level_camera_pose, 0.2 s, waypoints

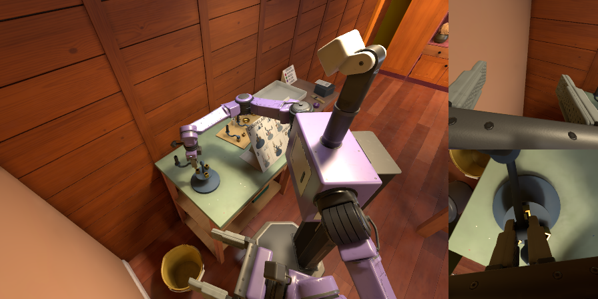R -187 833 701, 0 100 0, -3 0 100, 17. L -52 455 133, -93 7 35, 36 13 92, 94. Base. Camera 1001, -3 72 69, 100 4 0
R453708425500600500497500600017 L487614283407507535536513592094 B500500500

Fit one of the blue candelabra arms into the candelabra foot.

R454709426500600500497500600000
